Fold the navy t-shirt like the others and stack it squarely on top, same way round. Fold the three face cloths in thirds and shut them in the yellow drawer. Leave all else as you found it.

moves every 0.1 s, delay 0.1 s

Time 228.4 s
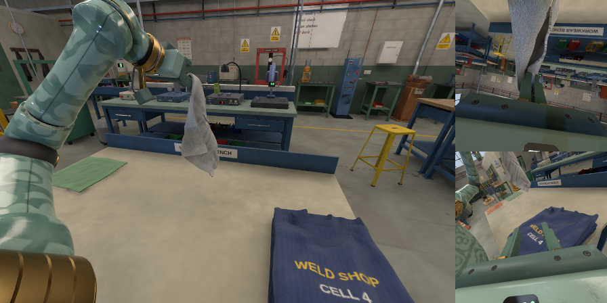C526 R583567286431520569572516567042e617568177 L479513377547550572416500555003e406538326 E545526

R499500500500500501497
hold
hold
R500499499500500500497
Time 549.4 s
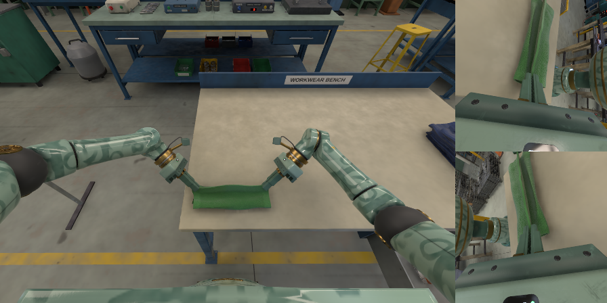C552 R532641322433563460500554584003e589594276 L476639323567562460500446416003e405568293 E500552

R501499501500500500510 L499500500499500500510
R502498501500500500515 L498499500499500500516
R502498501 Le500504498
R502498501500500500503 L498499502500501501503
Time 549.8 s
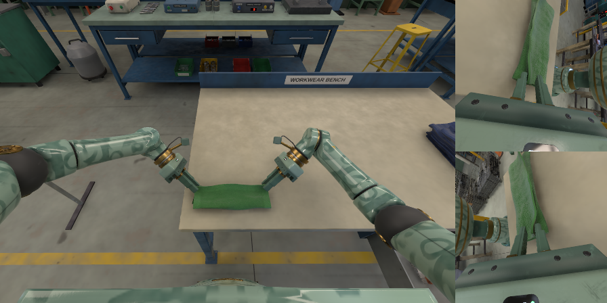C552 R533641322433563460500554584018e590594276 L476639323567562460500445416019e405568293 E500552

R505497505501500500500 L494497506502501501500e499504497
R510496510503500500503 L491495510503500500500e496505495
R512494512504500500500 L489495511503500500500e496505495
R511494510503500500500 L489495511503500500500e498503497
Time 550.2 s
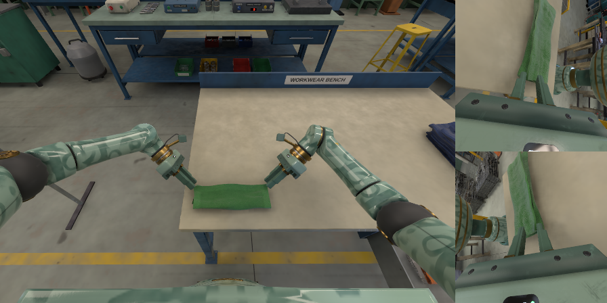C552 R536640325433564462500552585024e590592277 L473638326567563461500447415022e405570291 E500552

R507497506 L493497507e499501498
R502499502 L498498502501500500503
hold
hold
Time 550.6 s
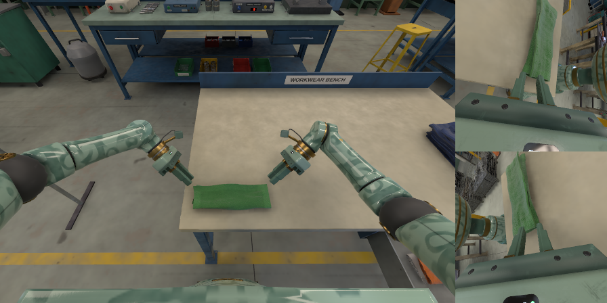C552 R539638328433564463500550586024e591590279 L470637329567564462500450414025e404570291 E500552

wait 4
R500499499 L500500499
hold
R500499499
hold
hold
hold
Re506495502
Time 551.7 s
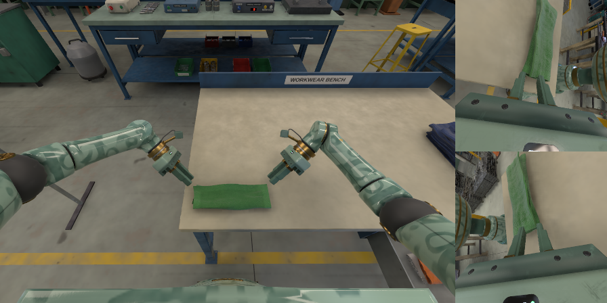C552 R538638327433564463500550586024e591591279 L470637329567564462500450414025e404571291 E500552

R499500499e512488505
Re514484507
Re514482508
Re513482508
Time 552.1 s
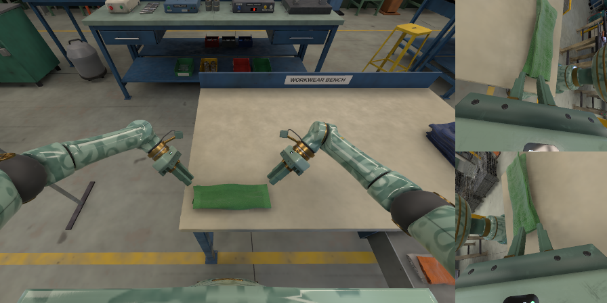C552 R538639328433565463500550587024e597584281 L470637329567564462500450414025e404571291 E500552

R500499499e511481509
Re509480510
R500500499e507480511 L500499499
R500500499e506480511
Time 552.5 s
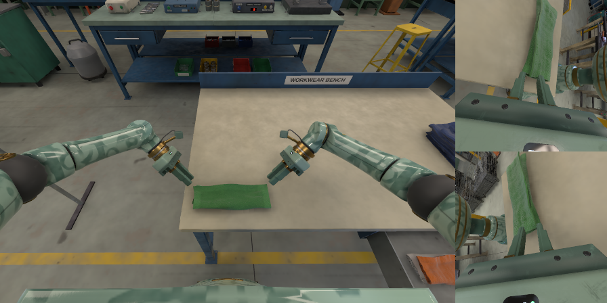C552 R538639328433565463500550587024e601576286 L470637329567564462500450414025e404571291 E500552

Re504480511
R500499499499500500500e502479512
Re500479512
R500500499e498479512
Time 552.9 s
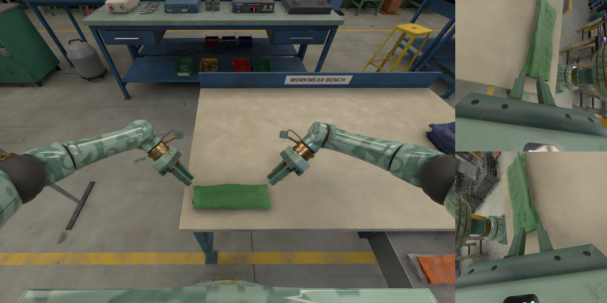C552 R538638328433565463501550587024e602567291 L470637328567564462500450414025e404570291 E500552

Re496479512
R500500498e494480512
Re492480512
Re490481512
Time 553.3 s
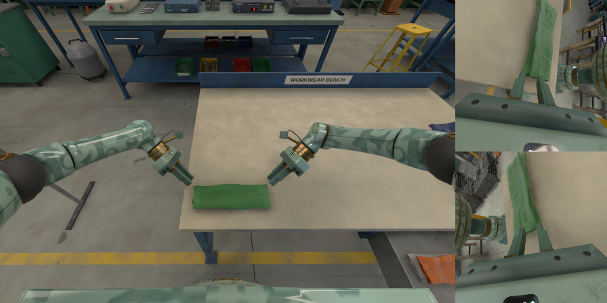C552 R538639327433565463500550587024e600558296 L470637329567564462500450414025e404571291 E500552

Re491485510
hold
hold
hold
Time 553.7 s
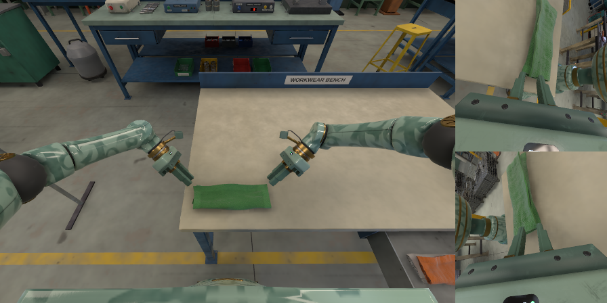C552 R538638328433565463500550587024e597554298 L470637328567564462500450414025e404570291 E500552

R501496500507501502504 L500496499500495503504
R502492500515502504508 L500493498499490507508
R502489500518501504500 L499491497499489508500
R502489501518501504504 L499491498499489508504
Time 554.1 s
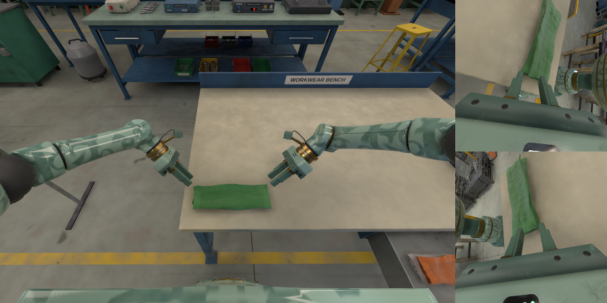C552 R539636328430567476500534594032e606551294 L470634328565569469514449415033e399567289 E500552

R502490502518501504500 L499491499499489508500
R502490501518501504503 L499491498499489508500
R501493497519501503500 L501494497499489508500
R500496495519501501503 L503496496499489508505
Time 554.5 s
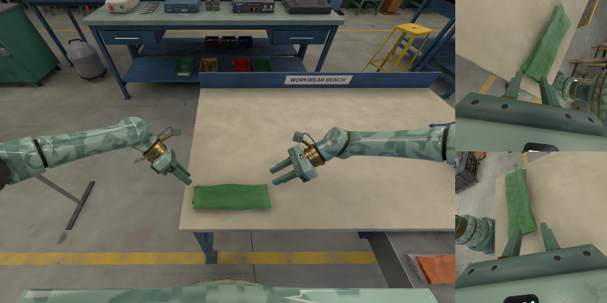C552 R540632328427568496500506600039e616549286 L470631327560577478534451420037e394562288 E500552

R499497494518500500500 L503498496499489508500
R499498494518500500500 L503498496499489508500
R499498494518500501500 L504498496499489508503
R499497494517501500503 L504498496499489508504
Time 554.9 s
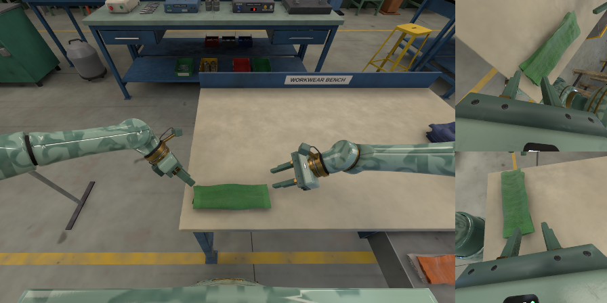C552 R539631326427566514500479598042e622549280 L472631326553583486553455428045e392557288 E500552

R498498495507506498500 L504499496499490507500
R496500496496512497500 L503500497499492505500e503490506
R495501497492515496500 L503500498499493505500
R497501498491515496503 L504500498499493505500
